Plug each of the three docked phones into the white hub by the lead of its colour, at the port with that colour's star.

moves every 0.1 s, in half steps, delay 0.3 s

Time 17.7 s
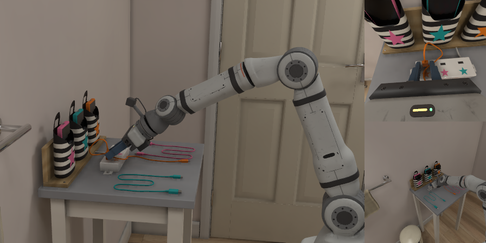C516 R450626595423563509511500599028e577552564

R510488499494504501500
R523478498489508502500
R533468501483514503500
R534470503476520503500
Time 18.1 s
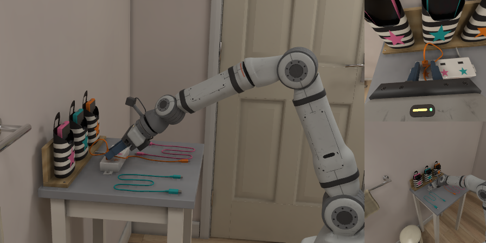C516 R450626595423563509511500599028e577552564

R525476509473522504500
R513482516472524503500
R508488520472524503500
R507488522473524504500
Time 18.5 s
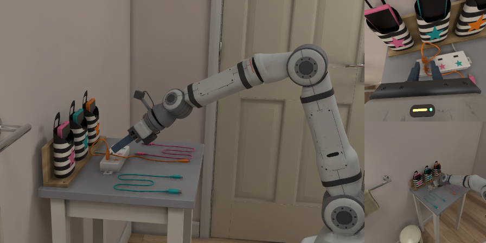C516 R455621595422563509518509598028e583549562

R507488522473524504500
R507488522472524503500
R509488523472524503500
R509488523472524503503
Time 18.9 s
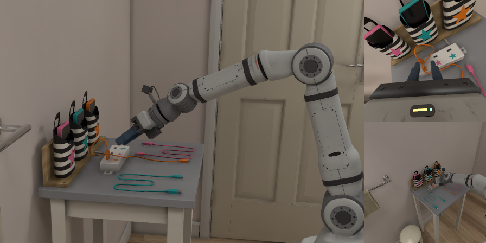C516 R459617598422562509534530589028e586549563

R507490522471524504500
R507490522471526504500
R507488522473526504500
R507488522473524504500
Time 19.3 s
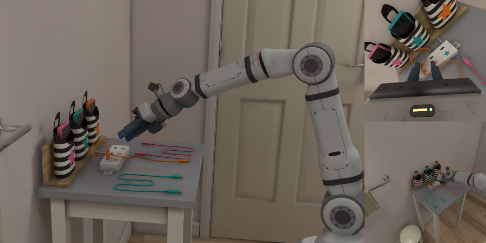C516 R460615603423563510549550571028e587549564

R509490523472524503500
R509494523472524503500
R507496522472524503500
R507500522472524503500
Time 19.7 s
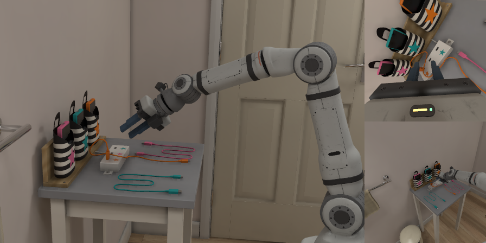C516 R462612608423562511559564549031e588548565

R508504524473526501500
R508504524473526501500
R509502523472524503500
R509502523472524503500
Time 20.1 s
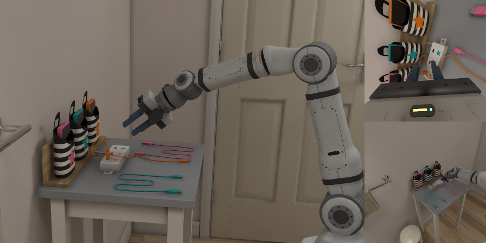C516 R464612613423563511564573523031e588549566

R509502523473526501500
R507504522473526501500
R507504522474526502500
R509504523474526502500
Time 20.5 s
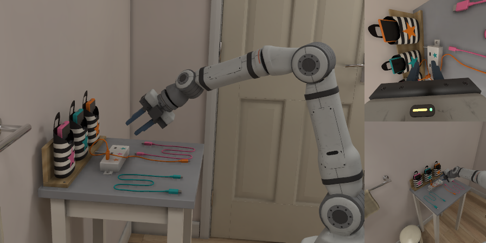C516 R465612618425565512565576496031e587549567

R507502522473526501500
R507502522472526503500
R507504522472526503500
R509504523474526502500
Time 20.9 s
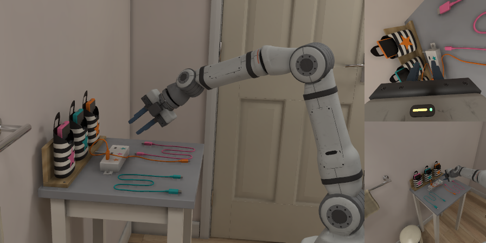C516 R467613623426566513560573469031e587549569

R507502522474526502500
R508502520473526501500
R508502520473526501500
R507502522474526502500
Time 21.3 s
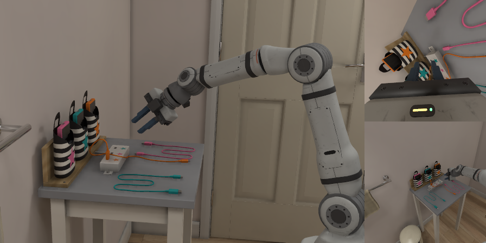C516 R469614627428568513551565443031e586550571

R506504521474526502500
R508504520474528502500
R508502520473528501500
R507502519473526501500
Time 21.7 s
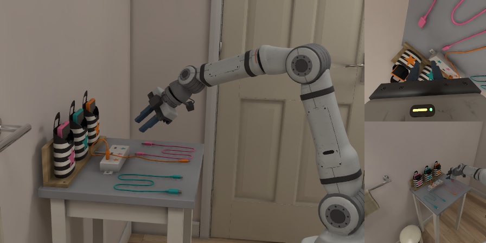C516 R470614631429569513539554425031e585550573

R506506521474526502500
R507508522474528502500
R509508523474528499500
R509508526474526499500
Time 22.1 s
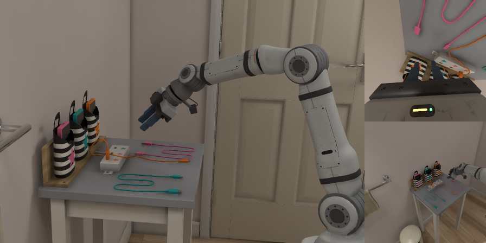C516 R472615636431571513519536409031e584551575

R512510529474526499500
R513516535476526501500
R513530538479522498500
R511542534485516497500
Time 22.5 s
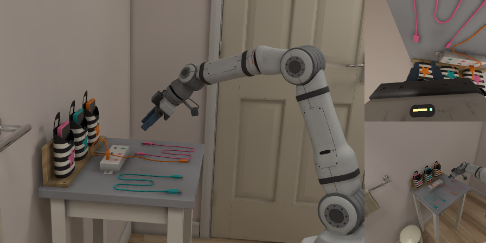C516 R473617640433573513502520402031e583552577

R507540522491510499500
R503532507
R503518499
hold
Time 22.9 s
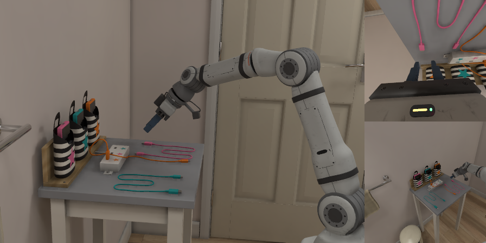C516 R476623648436576512484502401031e581555582

R500502500
hold
hold
hold
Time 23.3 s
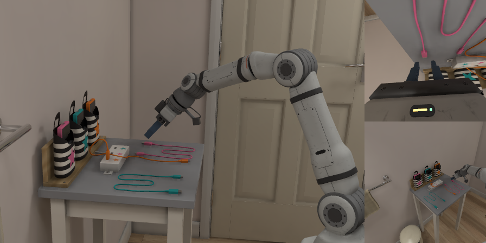C516 R476627649436576512483500402031e580556583

R502508501503500499500
R503520499504502501500
R501526498504502501500
R501526498
R502522501
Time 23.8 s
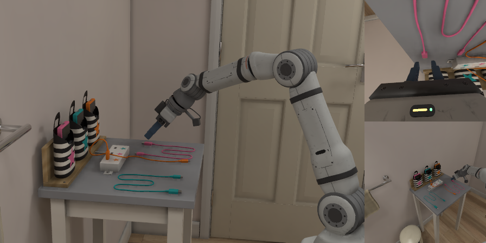C516 R476629649436576513482502402031e580556583

R502516501
hold
hold
R500500500500500500469
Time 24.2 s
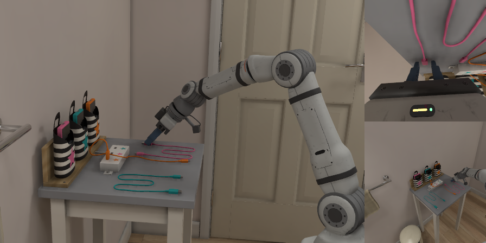C516 R477634649436576514482503402031e579556584

hold
hold
hold
R500498500
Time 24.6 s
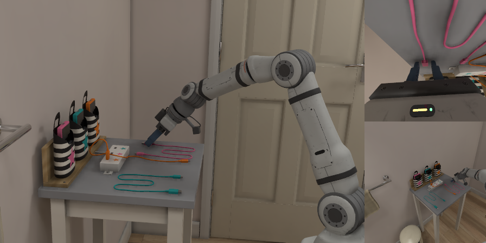C516 R477635649436576514482503402027e579556584

hold
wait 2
R500488500507496500500
R500478500513490502500
R499468497519482501500
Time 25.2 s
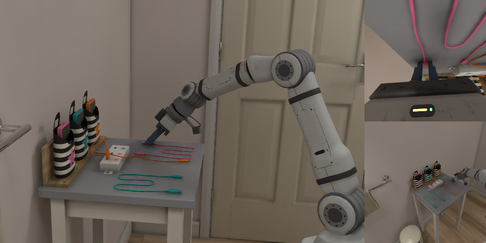C516 R477634649436576514482503402015e579556584

R499470494524476499500
R495476489526474498500
R494484484526474498500
R494490484524472497500
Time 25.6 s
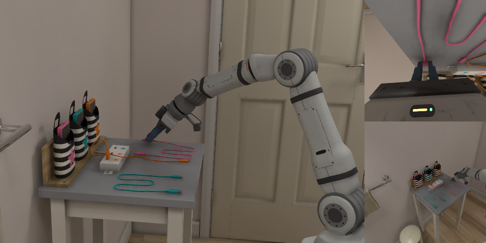C516 R477631649435574516489511401015e580555582

R495492482525472495500
R492492483525472495500
R492490483527472496500
R494490484527472496500
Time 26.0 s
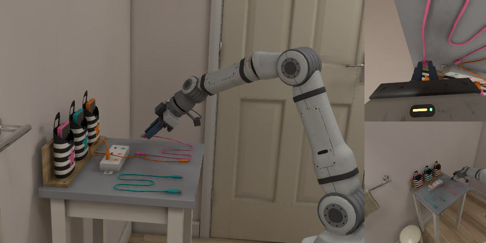C516 R475627646433572517508530405015e582554580

R495490482527472496500
R493490481525472495500
R492490483524472497500
R492490483526472498500
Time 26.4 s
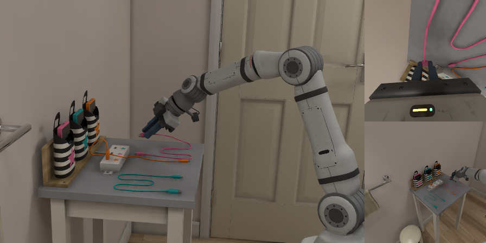C516 R474625643432571517528547416015e582553578

R493490481527472496500
R493490481527472496500
R492490483527472496500
R492490483527474496500
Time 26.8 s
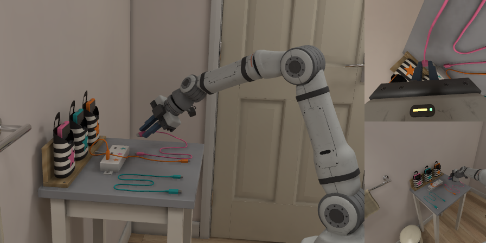C516 R473623639430570516545560434015e583552576

R493490481527474496500
R493492481527474496500
R492492483525474495500
R492492483524474497500
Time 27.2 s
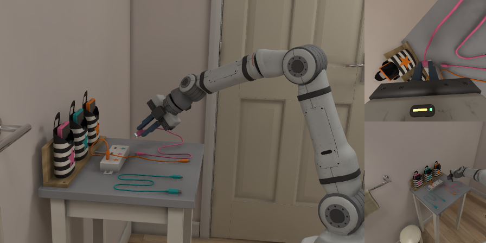C516 R471621636429569516557569455015e584551574

R492492480526474498500
R493494478527472496500
R492494480527472496500
R492496483527474496500
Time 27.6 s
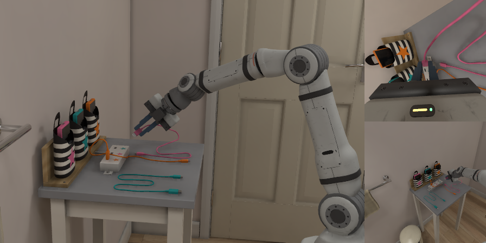C516 R469619631428568516566573484015e584551573

R492496480527474496500
R493496478527474496500
R493496481527474496500
R493496481527474496500
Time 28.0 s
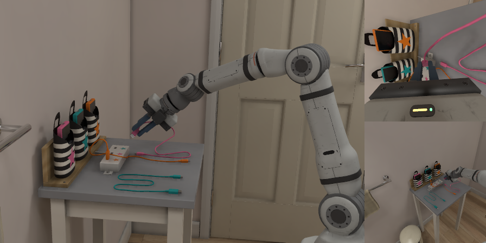C516 R468618627427567515568572512015e585550571

R492496480527472496500
R493496478527472496500
R492496480527474496500
R493496481527474499500
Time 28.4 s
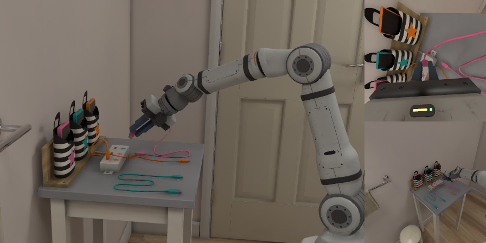C516 R466617623426566514566566536015e585550570

R493496481527472499500
R494496479527474496500
R493496478527474496500
R493496481526474498500
